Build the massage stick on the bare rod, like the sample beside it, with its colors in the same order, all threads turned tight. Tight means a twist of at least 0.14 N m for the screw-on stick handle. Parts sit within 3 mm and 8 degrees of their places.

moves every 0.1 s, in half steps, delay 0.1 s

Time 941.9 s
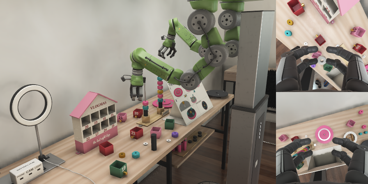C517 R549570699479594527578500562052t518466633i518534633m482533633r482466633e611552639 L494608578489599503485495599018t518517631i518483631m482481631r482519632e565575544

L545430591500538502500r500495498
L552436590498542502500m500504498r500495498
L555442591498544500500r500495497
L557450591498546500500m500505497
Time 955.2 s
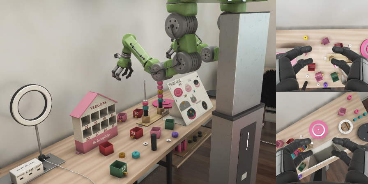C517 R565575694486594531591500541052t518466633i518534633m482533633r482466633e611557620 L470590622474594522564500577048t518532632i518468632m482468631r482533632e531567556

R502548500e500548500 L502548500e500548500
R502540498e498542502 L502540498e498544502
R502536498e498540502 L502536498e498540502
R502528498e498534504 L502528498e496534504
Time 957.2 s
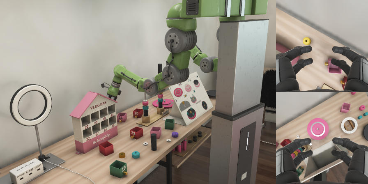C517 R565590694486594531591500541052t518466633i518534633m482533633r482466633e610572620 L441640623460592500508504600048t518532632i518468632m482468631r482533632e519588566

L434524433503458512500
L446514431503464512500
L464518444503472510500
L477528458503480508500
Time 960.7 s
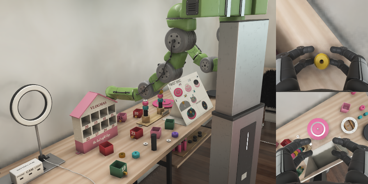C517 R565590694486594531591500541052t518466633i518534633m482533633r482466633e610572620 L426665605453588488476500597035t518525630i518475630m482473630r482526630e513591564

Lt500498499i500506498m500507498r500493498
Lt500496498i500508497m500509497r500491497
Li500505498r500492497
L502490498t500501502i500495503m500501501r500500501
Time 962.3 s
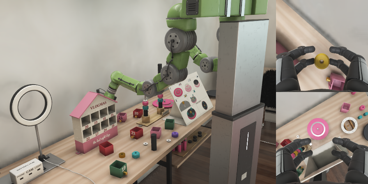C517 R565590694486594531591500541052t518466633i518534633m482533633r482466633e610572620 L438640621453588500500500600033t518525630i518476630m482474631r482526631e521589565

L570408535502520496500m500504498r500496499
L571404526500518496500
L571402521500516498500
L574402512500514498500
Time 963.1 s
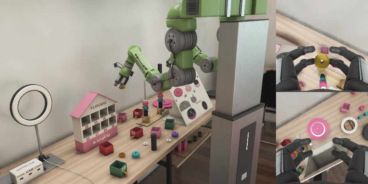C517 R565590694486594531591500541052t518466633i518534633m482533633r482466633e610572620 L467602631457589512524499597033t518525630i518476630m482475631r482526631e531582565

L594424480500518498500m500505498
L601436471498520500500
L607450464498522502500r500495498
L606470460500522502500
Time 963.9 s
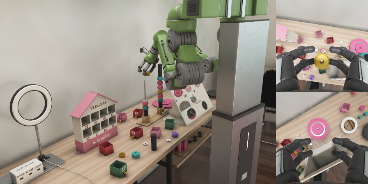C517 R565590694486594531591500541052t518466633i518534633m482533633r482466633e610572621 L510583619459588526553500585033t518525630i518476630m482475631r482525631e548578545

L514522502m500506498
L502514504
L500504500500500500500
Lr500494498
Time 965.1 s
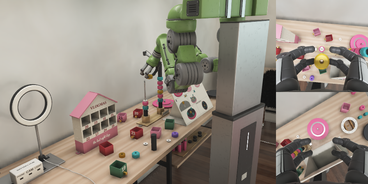C517 R565590694486594531591500541052t518466633i518534633m482533633r482466633e610572621 L510587622460588527556500583033t518525631i518476630m482475631r482525631e548580546

L468506518
L475506513
L487508507
L494510503
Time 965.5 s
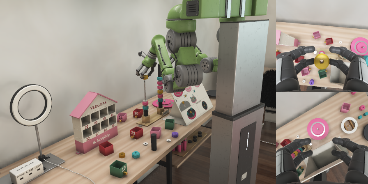C517 R565590694486594531591500541052t518466633i518534633m482533633r482466633e610572620 L504589626460588527556500583033t518525631i518476630m482475631r482525631e545581551

L498510498
L500512498
L502516498
L502520498r500493498
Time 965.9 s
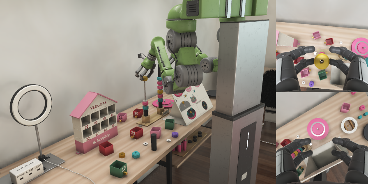C517 R565590694486594531591500541052t518466633i518534633m482533633r482466633e610572621 L503592626460588527556500583033t518525631i518476630m482475631r482525631e545584550

L502526498502500502500
L502536498
L502542496505500508500m500508498
L502546496510500517500
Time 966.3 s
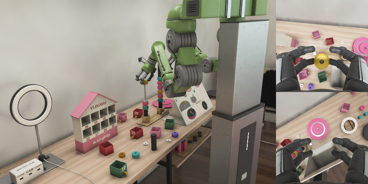C517 R565590694486594531591500541052t518466633i518534633m482533633r482466633e610572621 L503599626458586528556500583033t518525631i518476630m482475631r482525631e546589547

L504548496517500524500
L504546496519500526500
L504550496519500528500
L504554496519500528500m500507497
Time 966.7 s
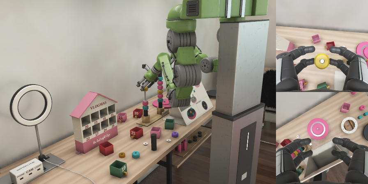C517 R565590694486594531591500541052t518466633i518534633m482533633r482466633e610572621 L503608626445575537556500583033t518525631i518476630m482475631r482525631e549597538

L506556495517502522500r500492497
L504550498509502513500
L502538498
L500526498
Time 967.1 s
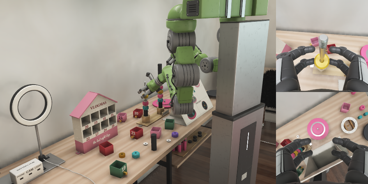C517 R565590694486594531591500541052t518466633i518534633m482533633r482466633e610572621 L504619626436563543556500583033t518525631i518476630m482475631r482525631e551602526

L500514498
hold
Lm500508497
hold
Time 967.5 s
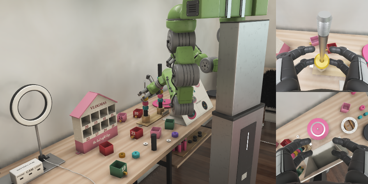C517 R565590694486594531591500541052t518466633i518534633m482533633r482466633e610572621 L504622626436563544556500583033t518525631i518476630m482475631r482525631e551602524

Rt500501499i500500499m500500499r500500499 Li500499500m500507496
R516498500500504500500t500503498i500498499m500498499r500502499 Lt500506500i500494500m500501497r500499497
R538498502500510500500t500505498i500494499m500494499r500506499 Li500494500m500499497r500500497
R567498505498516500500t500501500i500498500m500498500r500502500 Li500495500m500499498r500501498
R589496508498522498500t500499500i500501499m500501499r500499499 L504498498m500498499r500501499
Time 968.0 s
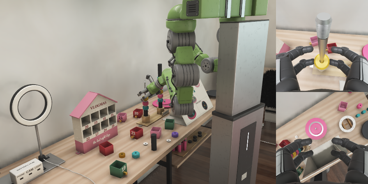C517 R571590695488594532593500536045t518469632i518530632m482530632r482469632e612573620 L503622626436563544556500583043t518530631i518471631m482474629r482526629e551602524

R606496511498526498500 L509488493m500498500r500502500
R614498512500528498500 L519472488m500497501r500502501
R614500512500530498500e532510495 L515450490494506497500m500497502r500503502
R616502512500530498500 L502426500483512494500r500503502
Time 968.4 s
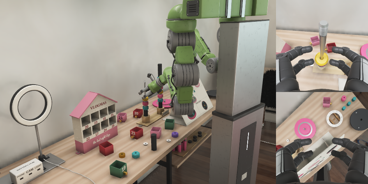C517 R597590698495595532599500515048t518468632i518532632m482532631r482467632e620574617 L506616624437564544558501582046t518531630i518469631m482471629r482529629e551601524

R614504512500528498500 L478412522475518491500
R614508512500526498500 L455414549471524489500
R614510514502526498500 L441428573466532488500
R614510514502528498500 L441444589464536486500
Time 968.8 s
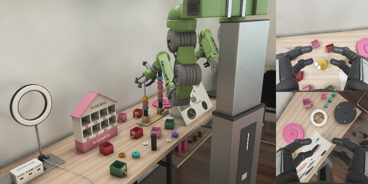C517 R622591701502594533600500495049t518468632i518533632m482532631r482467632e627575616 L499600634450578539572512569046t518531630i518469631m482470630r482530631e546593547

R614512512502528498500 L456464599468540483500
R614514512502530498500 L480488609470542481500
R612514510504530498500 L504506614472542481500
R606512511506528497500 L523514616476544482500
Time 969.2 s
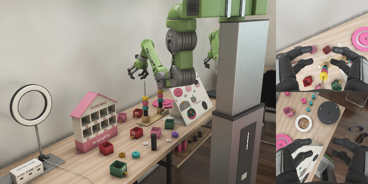C517 R643594703508594533597500476049t518468632i518533632m482532631r482467632e631577618 L493596654469590531588515545046t518531631i518469631m482470630r482530631e537580569

R593512508504526498500 L530512611480544482500
R575510506504522498500 L534502605482544482500
R555506504504516498500 L530494593484540484500
R534502500502510500500 L524492574491532487500
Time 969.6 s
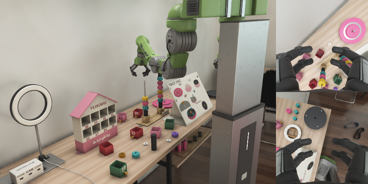C517 R663597706515593534591500459049t518468632i518533632m482532631r482467632e637579621 L501597680492598520599506510046t518531631i518469631m482470630r482530631e529558596

R518500498 L518492550495524490500
R506498495 L513494529497516492500
R499498494502500498500 L507496513500510496500
L504498504
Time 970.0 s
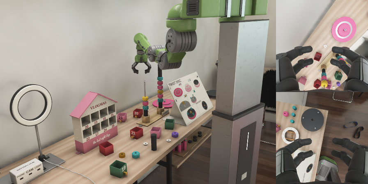C517 R665598706516593534590500457049t518468632i518533632m482532631r482467632e637579621 L503595688500599517600500497046t518531631i518469631m482470630r482530631e527548604

hold
hold
hold
R500498498
L500500496
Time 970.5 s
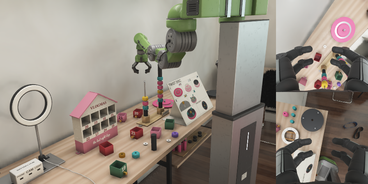C517 R665598706516593534590500457049t518468632i518533632m482532631r482467632e637579621 L504596688500598517600500497046t518531631i518469631m482470630r482530631e527548605

R500496496 L497500494
hold
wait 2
L500500496
R498508498e500504500 L500508496e498510502
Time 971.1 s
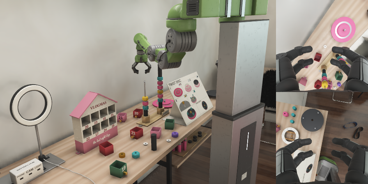C517 R665597706516593534590500457049t518468632i518533632m482532631r482467632e637579621 L503596688500598517600500497046t518531631i518469631m482470630r482530631e527548604

R498524498e498520500 L500524496e498524502
R500538496e500536500 L500540496e498536502
R500546496e500544500 L500548496e498542502
R500544498e500544500 L502546496e498542502
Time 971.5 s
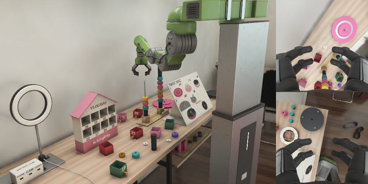C517 R665604706516593534590500457049t518468632i518533632m482532631r482467632e637586620 L503603688500598517600500497046t518531631i518469631m482470630r482530631e527556604

R500540498e500540502 L502540496e498540502
R500536496e500540502 L500536496e498538502
R500536496e500540502 L500536496e498538502
R500536496e500538504 L500536496e498536502
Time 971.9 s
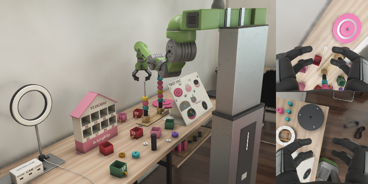C517 R665613706516593534590500457049t518468632i518533632m482532631r482467632e637595620 L503612688500598517600500497046t518531631i518469631m482470630r482530631e527565604

R500534496e500536504 L500534496e498534504
R500526498e501532506 L500526496e498530504
Re501518506 Le498516504
hold
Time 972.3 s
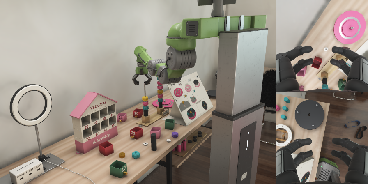C517 R665620706516593534590500457049t518468632i518533632m482532631r482467632e637601621 L503619688500598517600500497046t518531631i518469631m482470630r482530631e527571604

hold
hold
R500500496
L502504498
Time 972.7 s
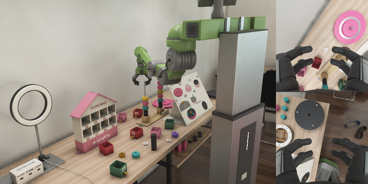C517 R665620706516593534590500457049t518468632i518533632m482532631r482467632e637601621 L503618688500598517600500497046t518531631i518469631m482470630r482530631e527571604

L503524494498500498500
L507548491496500496500
L515576488496500496500
L523590487496500498500
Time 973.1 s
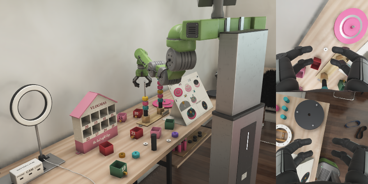C517 R665620706516593534590500457049t518468632i518533632m482532631r482467632e637601621 L504625687502599515600499497046t518531631i518469631m482470630r482530631e527575604

L532598476500500500500
L531592470506500503500
L523582473506498503500
L510564485504498502500
